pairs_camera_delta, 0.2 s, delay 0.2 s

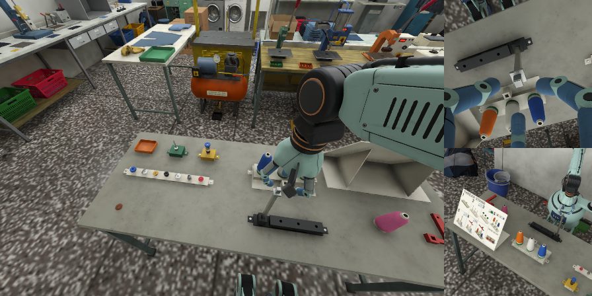R 157 87 419, 0 65 76, -54 -64 55, 46, tips 0 -31 147, 27 16 146, -27 16 146. Base. Camera 1483, 0 -65 -76

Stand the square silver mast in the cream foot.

position x=-1 y=+9 z=+2 rotation rx=-0.2 ry=-2.8 rz=-3.3 grip=+1 thumb thumb_x=+0 thumb_y=+0 thumb_z=+0 index index_x=+0 index_y=+0 index_z=+0 middle middle_x=+0 middle_y=+0 middle_z=+0 | base forward=+0 left=+0 turn_left=+0.0
